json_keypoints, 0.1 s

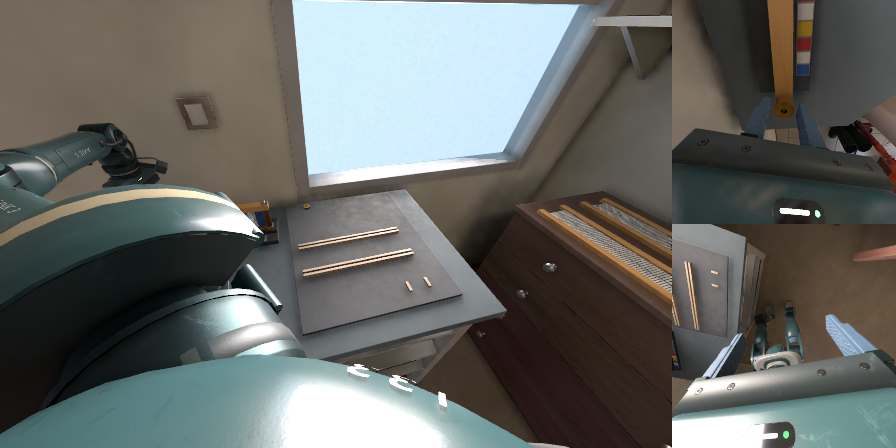R 390 -145 473, 0 0 -100, 0 -100 0, 110. L 45 781 147, -1 0 -100, -73 -69 0, 37. Base. Head 47 42. Camera 86 61 549, 51 54 -67, 73 -68 0
{"right": {"points": [390.3, -145.5, 592.5, 390.3, -80.5, 472.6, 390.3, -210.5, 472.5]}, "left": {"points": [45.4, 780.4, 266.9, 24.1, 761.2, 147.0, 65.3, 800.2, 146.9]}, "base": [0.0, 0.0, 0.000], "head": [0.821, 0.734]}

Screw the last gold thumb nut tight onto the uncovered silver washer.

{"left": {"points": [45.5, 780.3, 267.0, 24.0, 761.4, 147.1, 65.5, 800.0, 146.9]}, "base": [0.0, -0.1, 0.000]}
